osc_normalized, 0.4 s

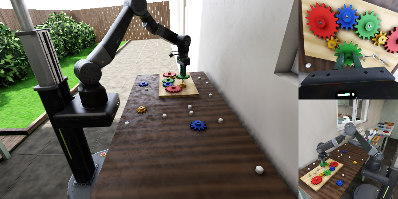R 598 313 93, 0 0 -100, -32 95 0, 26. Base. Camera 441 -816 490, -8 89 -46, 100 4 -8

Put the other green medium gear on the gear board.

[0.002, -0.003, -0.142, 0.000, 0.000, 0.000, 1.00, 0.000, 0.000, 0.000]
